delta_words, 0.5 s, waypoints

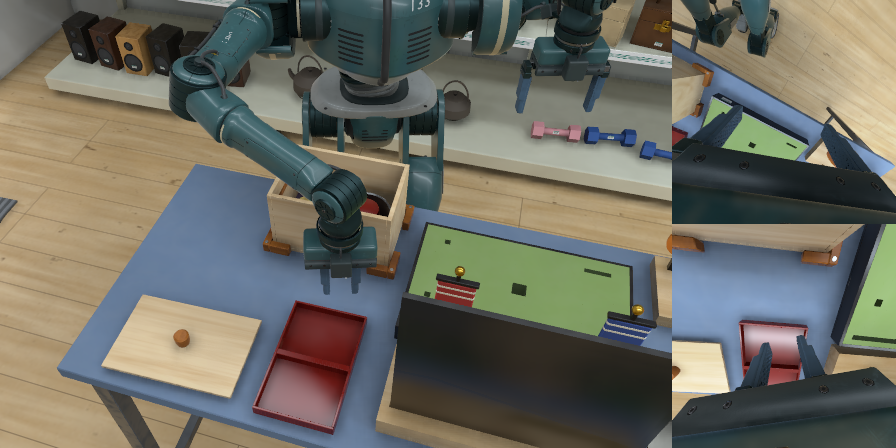R -5 807 605, 0 100 0, 100 0 3, 36. L 375 645 876, 0 100 0, 100 0 1, 110. Base. Camera 1666, -1 74 68, 100 2 0

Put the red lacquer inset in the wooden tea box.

R left 1 tipaway 0 L left 1 tipaway 0 B505506523
